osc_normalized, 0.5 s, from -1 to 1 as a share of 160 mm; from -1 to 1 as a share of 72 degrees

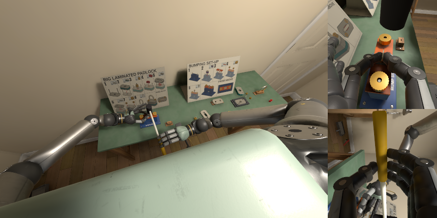R 266 -51 1028, -8 99 -12, -11 11 99, 12, tips 0 -16 144, 23 15 146, 0 14 146, -23 13 146. L 482 -6 952, 6 -94 -35, -100 -4 -4, 0, tips 0 8 145, 23 -78 145, 0 -5 147, -23 -77 145. Base. Head -16 58. Camera 119 -19 1601, 50 -15 -85, -28 -96 0

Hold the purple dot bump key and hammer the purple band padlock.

[0.001, -0.003, 0.000, 0.000, 0.000, 0.000, 1.00, 0.000, 0.000, 0.000, 0.000, 0.000, 0.000, 0.000, 0.000, 0.000, 0.000, 0.000, 0.000, 0.002, 0.002, 0.021, 0.001, 0.000, 0.006, 1.00, 0.000, 0.000, 0.000, 0.000, 0.000, 0.000, 0.000, 0.000, 0.000, 0.000, 0.000, 0.000, 0.002, 0.000, -0.001, 0.000, 0.000]
